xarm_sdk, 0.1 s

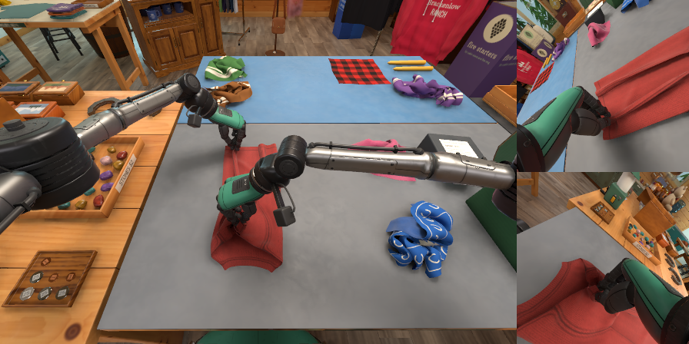R 375 48 40, 0 0 -100, -1 100 0, 0, tips 15 36 123, 21 48 125, 4 46 125, -13 47 122, -28 49 109. L 636 74 33, 0 -1 -100, -18 98 -1, 0, tips 17 -41 125, 23 -54 127, 3 -46 124, -12 -47 122, -27 -49 109. Base. Head 0 43. Camera 133 0 498, 65 0 -76, 0 -100 0
right.set_servo_cartesian([375.3, 47.8, 39.6, 179.9, -0.1, -179.3])
right.set_gripper_position(0)
right.move_thumb(15.0, 35.7, 123.4)
right.move_index(21.4, 47.9, 124.9)
right.move_middle(4.3, 46.2, 125.1)
right.move_ring(-12.7, 47.1, 121.8)
right.move_little(-27.9, 49.0, 109.2)
left.set_servo_cartesian([636.2, 73.9, 32.7, -179.7, 0.2, -169.6])
left.set_gripper_position(0)
left.move_thumb(16.7, -41.0, 124.6)
left.move_index(22.6, -53.5, 126.6)
left.move_middle(3.0, -45.7, 123.6)
left.move_ring(-12.2, -46.9, 121.9)
left.move_little(-27.2, -48.9, 109.1)
base.move(0.0, 0.0, 0.0)
head.move(-0.1, 42.9)

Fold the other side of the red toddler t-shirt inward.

right.set_servo_cartesian([375.6, 46.8, 39.3, 179.9, -0.1, -179.3])
right.move_thumb(20.9, 74.6, 102.3)
right.move_index(18.0, 25.1, 112.5)
right.move_middle(5.2, 34.6, 118.0)
right.move_ring(-12.7, 47.8, 121.7)
right.move_little(-27.8, 49.8, 109.2)
left.set_servo_cartesian([635.4, 71.9, 32.3, -179.7, 0.2, -169.6])
left.move_thumb(21.1, -83.3, 98.4)
left.move_index(17.4, -24.1, 111.4)
left.move_middle(5.0, -38.3, 118.7)
left.move_ring(-12.1, -47.2, 122.0)
left.move_little(-27.1, -49.2, 109.1)
base.move(0.1, 0.0, 0.0)
